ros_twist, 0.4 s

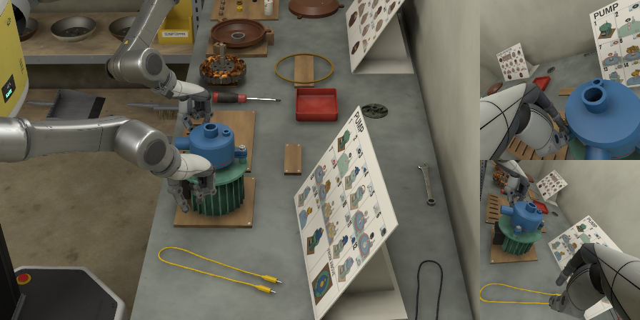R 582 -328 225, 0 0 -100, 71 70 0, 9, tips 16 32 134, 17 69 136, 7 47 81, -11 44 71. L 556 15 171, 7 -9 -99, -77 -63 0, 0, tips 17 -39 133, 17 -63 134, 7 -47 79, -11 -43 70. Base. Camera 798 -1569 1246, -7 80 -59, 100 6 -4

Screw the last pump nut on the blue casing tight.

right_twist: {linear: {x: 0.000, y: 0.001, z: 0.001}, angular: {x: 0.00, y: 0.00, z: 0.00}}
right_gripper: {position: 0.009}
right_thumb: {thumb_x: 0.000, thumb_y: 0.000, thumb_z: 0.000}
right_index: {index_x: 0.000, index_y: 0.000, index_z: 0.000}
right_middle: {middle_x: 0.000, middle_y: 0.000, middle_z: 0.000}
right_ring: {ring_x: 0.000, ring_y: 0.000, ring_z: 0.000}
left_twist: {linear: {x: 0.003, y: 0.001, z: 0.001}, angular: {x: 0.00, y: -0.01, z: -1.59}}
left_gripper: {position: 0.000}
left_thumb: {thumb_x: -0.001, thumb_y: 0.009, thumb_z: 0.004}
left_index: {index_x: -0.001, index_y: -0.009, index_z: 0.004}
left_middle: {middle_x: 0.000, middle_y: 0.000, middle_z: -0.003}
left_ring: {ring_x: 0.000, ring_y: 0.000, ring_z: -0.003}
cmd_vel: {linear: {x: 0.000, y: 0.000}, angular: {z: 0.000}}
